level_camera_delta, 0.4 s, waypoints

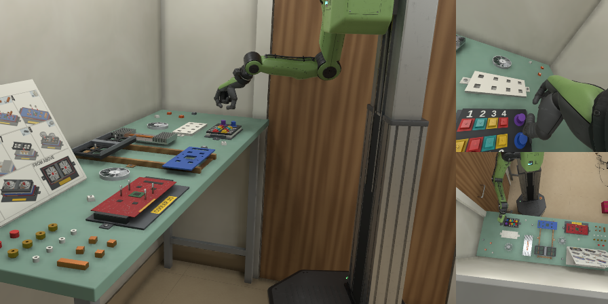R -3 372 1866, -9 100 -5, -71 -2 71, 13, tips 17 27 107, 17 67 108, 6 44 74, -10 40 66. Base. Camera 454, 1 28 96, 100 -3 0

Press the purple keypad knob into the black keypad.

R498506498500500500493t500505500i500495500m500500500r500500499 B500500500
